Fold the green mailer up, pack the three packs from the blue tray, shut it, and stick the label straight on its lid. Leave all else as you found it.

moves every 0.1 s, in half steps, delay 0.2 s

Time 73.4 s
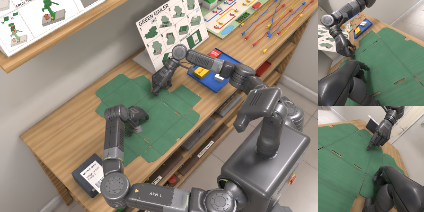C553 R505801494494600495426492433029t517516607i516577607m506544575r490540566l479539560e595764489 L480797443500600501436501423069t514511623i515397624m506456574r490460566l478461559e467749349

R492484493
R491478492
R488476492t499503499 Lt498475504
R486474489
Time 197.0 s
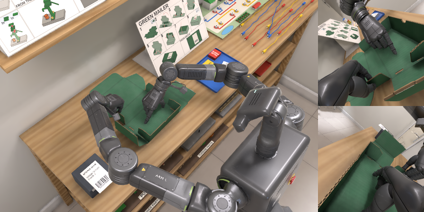C553 R497797459499600501434500425073t516487622i515606623m506543574r491540566l479539560e587759487 L455790453495600504439500421000t515459624i516446625m506457571r490460563l479461557e472737365

Li503518492m500500497r500500497l500500498
Lm500500497l500500498
Ri501501499 L502498499m500500497r500499497l500500498
hold
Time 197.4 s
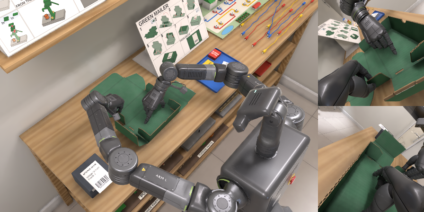C553 R497797459499600501434500424073t516487621i515607623m506543574r491540566l479539560e587759487 L455789453495600504439500421000t516458624i521446626m506457567r490460560l479460554e472737365

Lm500499497l500499498
hold
Lt501482493i495518491r499499499
Ri501501499
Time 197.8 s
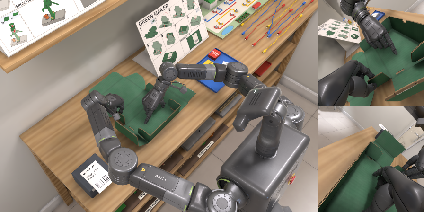C553 R497797459499600501434500424073t516487621i515606623m506543574r491540566l479539560e587759487 L455789453495600505439501421000t517459624i525447626m506456563r490459557l478459551e472737365

Rt501507502 L502498496497502500500t503482492m500499499r500499499l500499500
L502492496495502497500
L507486492t505482493i500517492r500498499
L512482490497502497500
